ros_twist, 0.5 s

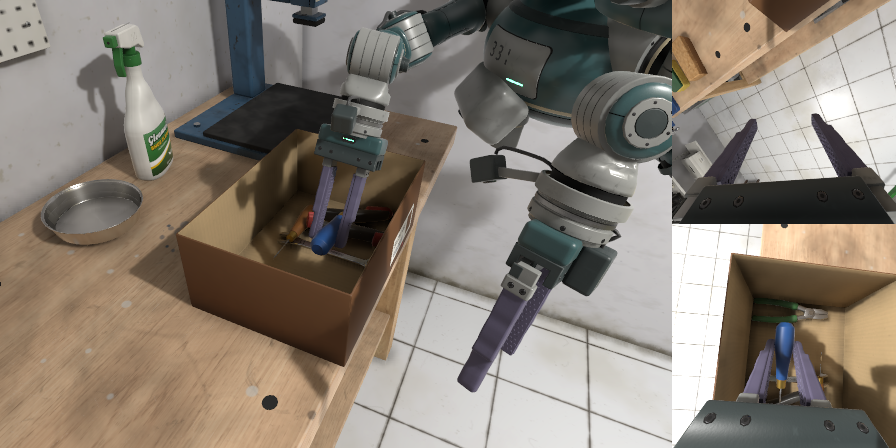R 458 105 986, 33 28 -90, 70 -71 3, 26. L 396 359 1023, 31 13 -94, -86 -38 -34, 80. Camera 638 529 1368, -32 -72 -62, -93 37 5

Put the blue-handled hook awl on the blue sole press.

right_twist: {linear: {x: -0.010, y: -0.049, z: 0.114}, angular: {x: 0.00, y: 0.00, z: 0.00}}
right_gripper: {position: 0.000}
left_twist: {linear: {x: 0.000, y: 0.000, z: 0.000}, angular: {x: 0.00, y: 0.00, z: 0.00}}
left_gripper: {position: 0.080}
